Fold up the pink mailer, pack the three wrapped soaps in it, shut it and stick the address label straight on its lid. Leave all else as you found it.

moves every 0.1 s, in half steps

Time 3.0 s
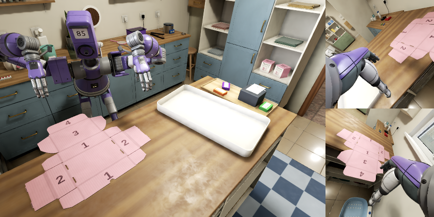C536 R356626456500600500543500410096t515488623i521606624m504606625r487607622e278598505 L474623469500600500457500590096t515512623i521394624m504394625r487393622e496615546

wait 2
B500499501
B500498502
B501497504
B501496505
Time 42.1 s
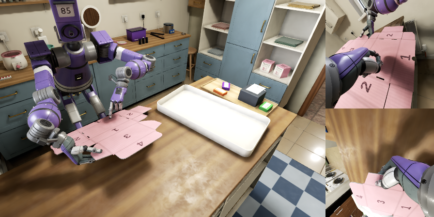C536 R441647373599502514503596471000t515539625i522553625m504552626r488553622e363631443 L441664459498599483510517598000t533422594i529390622m506460564r490462559e478633558

L528516461500478498500
R500500500498500498500 L511530486
R497500504492500490500 L500530498
R494500509485498485500 L500526502i500499499
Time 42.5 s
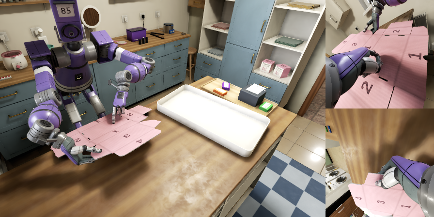C536 R441647373599498514507594467000t515539625i522553625m504553626r488554622e363634444 L443668455499598482504518598000t533422594i529389621m506460564r490462559e476636555

R494502511481498482500 L500528502e499506506
R494500511480498480500 L500528500i500501500e500504502
R493500513480498480500t501513496i499495498m500493497r500495497 L500530500i500503501
R493500513482498480500 L500532502
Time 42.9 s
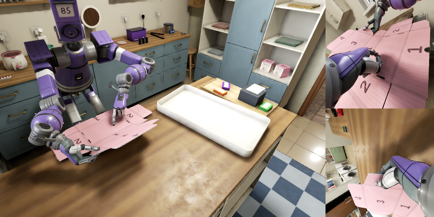C536 R439647375598486516520586453000t515539625i521553625m504553626r487555622e362647449 L444671455499598481504519598000t533422594i529387620m506460564r490462559e476637556

R493492513479496482500 L500524502
R491484514475492481500
R489480516475488481500 L498516502
R487478516475484483500 L498516502
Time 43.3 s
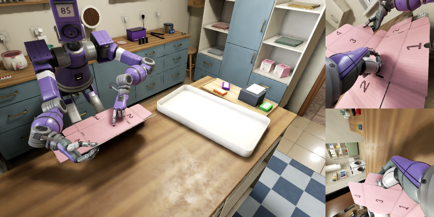C536 R436643378594477525534572440000t515540625i521553625m504553626r487555622e361653452 L444672455499598480503520598000t533422594i529386619m506460564r490462559e476638557

R487478516475484485500
R486480518475486485500 Li501505503
R484482517474486487500 Li501506503
R484482517474486489500t501509497i499497498m500494497r501496498 Li501507503
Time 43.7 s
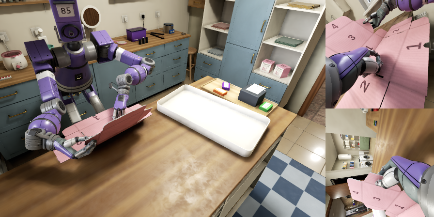C536 R432639382588474540548555431000t515540625i521553625m504553627r487554622e359654452 L444672455499598480503520598000t533422594i529386620m506460564r490462559e476638557

R480482520472484486500t500503499i500499499m500498499r500499500 Li501508503
R476480526468484485500t500499500i500501500m500501500r500501500 Li501509503
R474482529466486487500t500499500r500502500 Li501510504
R474484529466486487500t500498500i500502500m500502499r500502500
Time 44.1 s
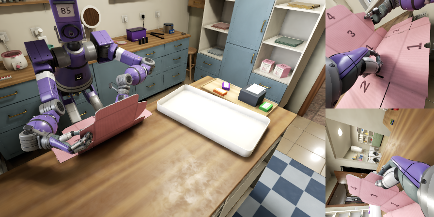C536 R427635389580477555559532426002t515538625i521555625m504555627r487557622e358656452 L444672455499598480503520598000t533422594i529387620m506460564r490462559e476638557

R472488529467486489500t500497500i500502500m500502499r500502500 Li500511504
R470490529467488489500t500494500i500506500m500506499r500505500 Li500510504
R470494529467490489500t500490500i500512500m501512499r500506499
R472496527467492489500t500486500i500519500m501517499r501511499 Li500511504
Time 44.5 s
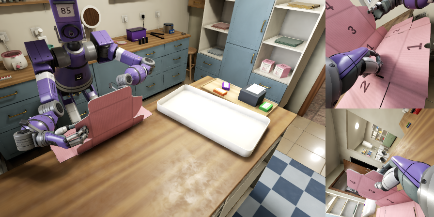C536 R420633396574486566567509426019t515531625i521565625m504565626r486564622e355658452 L444672455499598480503520598000t533422594i529388621m506460564r490462559e476638557

R482498517479496494500t500486500i500521499m501517498r501515499 Li500510503
Ri499517498m500508499r501512498
R500500500i500503500m500501500r502511498 Li500511503
Ri500495501m500496501 Li500512504
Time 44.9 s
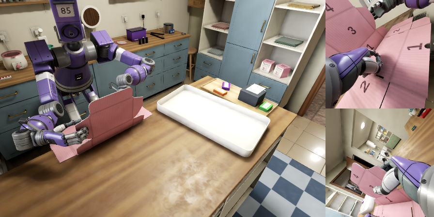C536 R419633397573489567568503427046t515519625i521581625m504578625r488580620e355659453 L444672455499598480503520598000t533422594i529388620m506460564r490462559e476638556

R498500502498500500500i500492501m500495500r500499501 Li499513504
R487500514486500497500m500495500r499494501
R476502526473500494500i500496500e473526511 Li499513504
R469504532467500493500i500496500e460536514 Li499513504
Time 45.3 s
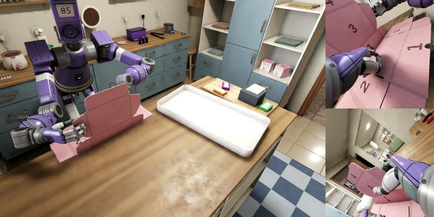C536 R415633401573496568568491427041t515519625i521576625m504574626r488576621e352662454 L444672455499598480503520598000t533422594i529389621m506460564r490462559e476638556

R464510536465502493500m500497499e456540518
R461516541464504495500i500497500e446544524 Li499514504
R458520545468504498500m499498499e447544530
R469516532478502498500e467528522
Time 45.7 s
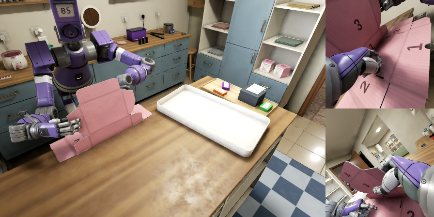C536 R407637410575511565565471430040t515519625i521573625m504574625r488575621e342671459 L443672455499598480503520598000t533422594i529389621m506460564r490462559e476638556

R487510514
R498506502498500500500i500501500m500499500 Li499514504
R503502496502500500500
R518490481516496501500
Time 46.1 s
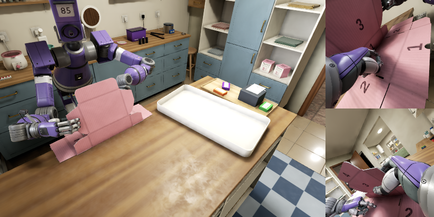C536 R407637410575510565565471430040t515519625i521574625m504574625r488575621e340673461 L443672455499598480503520598000t533422594i529389621m506460564r490462559e476638556

R534482464528494504500 Li499515505
R537484460534496505500
R534488464534498505500
R531492468535498507500m501500500
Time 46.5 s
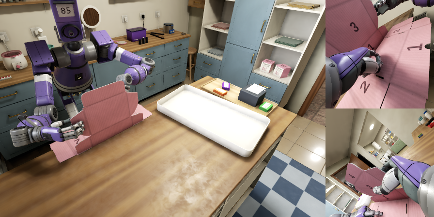C536 R414633402573496569568490427040t515519625i521574625m504573625r488575621e345666455 L443672455499598480503520598000t533422594i529390621m506460564r490462559e476638556

R529496469535500507500
R526500471533502509500
R528502473535504509500
R526502473534508511500
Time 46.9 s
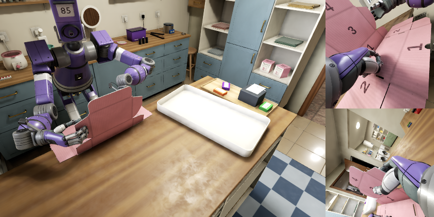C536 R420633396574483565567514427040t515519625i521574625m504574625r488575621e347661451 L443672455499598480503520598000t533422594i529390621m506460564r490462559e476638556

R526506473534512511500
R526508475534512513500 Li499515504
R526510475534512513500
R526510475532514513500m499501500
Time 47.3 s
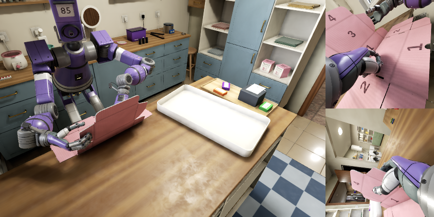C536 R425634390581475552558538428040t515519625i521574625m504574625r488575621e349660451 L443672455499598480503520598000t533422594i529390621m506460564r490462559e476638556

R525512477532516515500
R523512478530514514500
R520514480528514514500
R520514480528514514500
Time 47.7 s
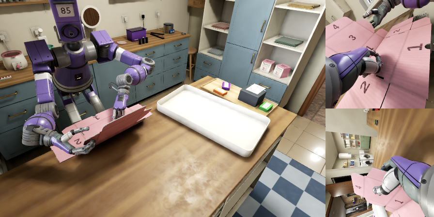C536 R430637385589474537545559433041t515519625i521574625m504575625r488575621e350659451 L443672455499598480503520598000t533422594i529390621m506460564r490462559e476638556

R520514482526514513500
R515514485522512513500
R513512488516508509500
R507506493509504506500
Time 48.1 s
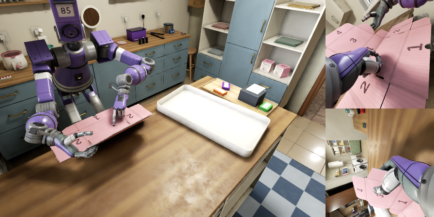C536 R434639381593476527536572440041t515519625i521574625m504575625r488575621e352657450 L443672455499598480503520598000t533422594i529390621m506460564r490462559e476638556

Li499515503
hold
R500502500
R500502500500502500500 L499516504i499516504
R501504496505504503500 L499504496i499515504
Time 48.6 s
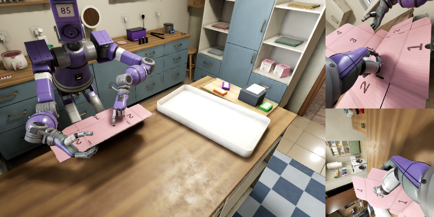C536 R433639381594477526535572440041t515519625i521574625m504575625r488575621e352657450 L443672454499598480503520598000t533422594i529390621m506460564r490462559e476638556

R503508495511506506500 L500492490
R504510493513508509500 L500480492i499513504
R503510495513510509500 L506472501
R501504496 L531478527i500499500
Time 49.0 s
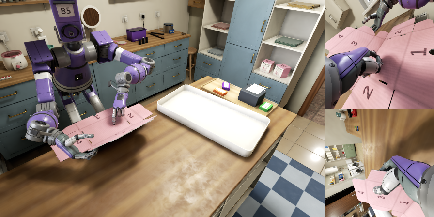C536 R434641380596480519527579445041t515519625i521574625m504575625r488575621e352657450 L444668453500599483504517598000t533422594i528404625m506460564r490462559e476635553

L561488553i501491498
L576494566500502500500i501489497
L578496567i500490497e511474588
L577496564i500494498e506472581
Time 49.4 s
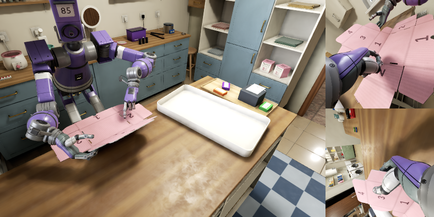C536 R434641379596480518526580446041t515519625i521574625m504575625r488575621e352657450 L459666466500599483505517598000t533422594i529394622m506460564r490462559e479631570

L577494564e500476580
L576496566e496478573
L571500561i500499500
L545518538
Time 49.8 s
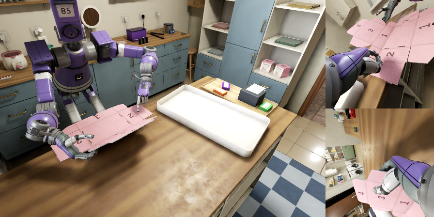C536 R434641379596480518526580446041t515519625i521574625m504575625r488575621e352657450 L475665480500599483505517598000t533422594i529390621m506460564r490462559e478626586

L516534513
L502536500
R500500502498498498500 L498532498
R494492507489494494500 L498528500
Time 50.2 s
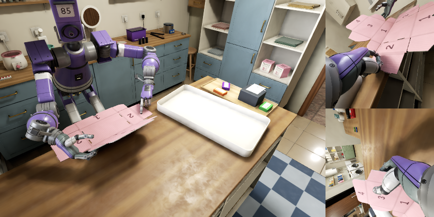C536 R434641380596480518527579445041t515519625i521574625m504575625r488575621e352657450 L477671481500598482505518598000t533422594i529389621m506460564r490462559e478628587

R487486514480490488500 L500530502
R483484515475486485500 L500528500
R483486515475486485500 Li500504502
R483488515474486487500
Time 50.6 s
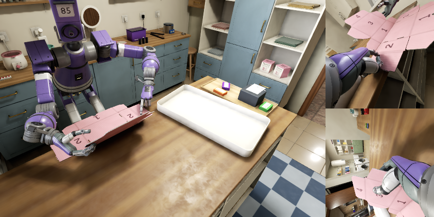C536 R430638384592474531540566436041t515519625i521574625m504575625r488575621e350660451 L477673481499598479505521598000t533422594i529384619m506460564r490462559e477628589

R482488517472486486500
R482488519470486486500
R480488520468484485500 Li499508503
R477488522468484487500 Li499509504
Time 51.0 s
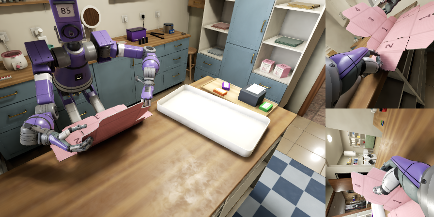C536 R426635389585474546553546428041t515519625i521575625m504575625r488575621e349661452 L477673481499598479505521598000t533422594i529384619m506460564r490462559e477629589

R477490524468486487500 Li499510504
R477492524466488487500 Li499513505
R477494524466488487500 Li499512504
R477496524466488489500
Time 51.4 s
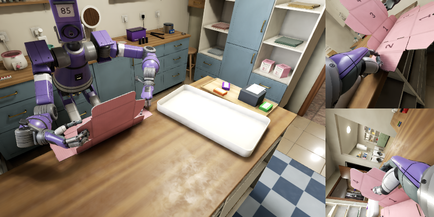C536 R420633395578480560563521425041t515519625i521575625m504575625r488575621e347662452 L477673481499598479505521598000t533422594i529385619m506460564r490462559e477629589

R476498526465490491500 Li499512504
R476500528467494491500 Li499515506
R476502528467498491500
R476504528467500491500 Li499516506
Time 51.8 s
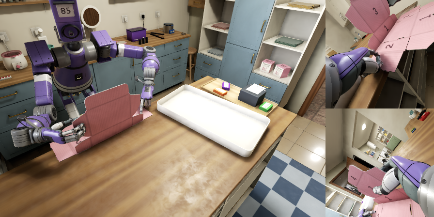C536 R415633401574492567567498426041t515519625i521575625m504575625r488575621e344665454 L477673481499598479504521598000t533422594i529386620m506460564r490462559e477629589

R474506529465500493500
R469512534464502497500 Li498517505
R463518542464504499500 Li498517506
R458528545464504497500i500498500 Li498518506
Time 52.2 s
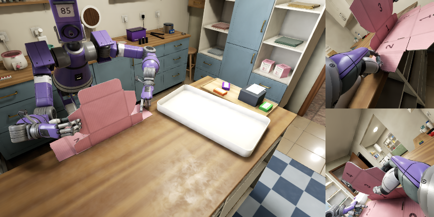C536 R408635409576507565565475428041t515519625i521575625m503575626r488575621e340672459 L477673481499598478504522598000t533422594i529387620m506460564r490462559e477629588

R458536547464506497500m501499500e476540548
R463544543464508495500
R463550542464508495500m501498500r500499500e463540554 Li498518505
R468556536464508495500i500501500r500498500e453536552
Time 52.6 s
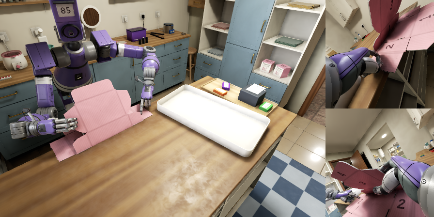C536 R399645418580522556559454434040t515519625i521573625m505575626r488577621e333681470 L477672481499598478504522598000t533422594i529387620m506460564r490462559e477628588

R471556531466510495500e463530552 Li498519505
R482540519478508496500m499500500r500497500e476520538 Li498520505
R494522509490504498500e482508517
R500512502496500499500m499499499r500495500
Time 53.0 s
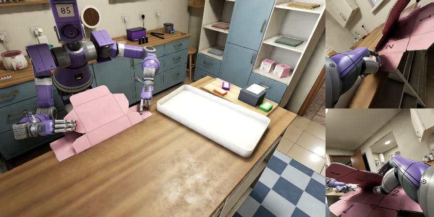C536 R395653423584529547554440440041t515519625i521574626m504576626r488578622e327685479 L477672480499598478504522597000t533422594i529388620m506460564r490462559e477628588

Li498520506
Rm500498499r500494499 Li498520506
Rm500498499 Li498521506
Rr500494499
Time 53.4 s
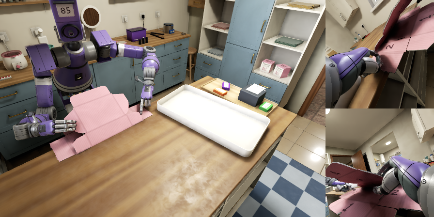C536 R395654423584529547554440441041t515519625i521574626m504575625r488576622e327685479 L477672480499598478504522597000t533422594i529388621m506460564r490462559e477628588

Rm500498500r500494499
Rm500498500
hold
Li499522505
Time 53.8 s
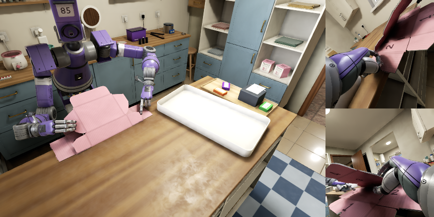C536 R395654423584529547554440441040t515519625i521574626m504574625r488575622e327685479 L477672480499598478504522597000t533422594i529389621m506460564r490462559e477628588

R505492495502500502500
R518462481497498505500r500495498
R531434466494498507500 Li498522505
R537428450493498507500m500501501
